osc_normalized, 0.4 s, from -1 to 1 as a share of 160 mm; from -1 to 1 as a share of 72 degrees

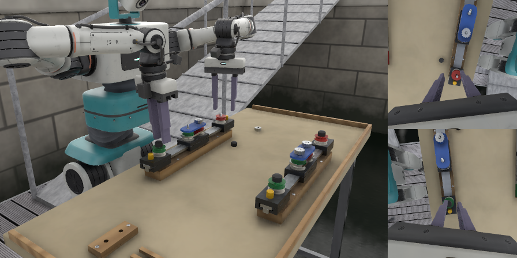R 350 -168 120, 2 8 -100, 97 -26 0, 30. L 356 158 126, 0 0 -100, -95 -30 0, 50. Base. Camera 930 -832 463, -54 77 -34, 82 58 -1

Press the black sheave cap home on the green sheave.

[0.046, -0.005, -0.063, 0.000, 0.000, 0.000, 0.53, 0.181, -0.080, -0.172, 0.000, 0.003, 0.406, 0.22, 0.000, 0.000, 0.000]
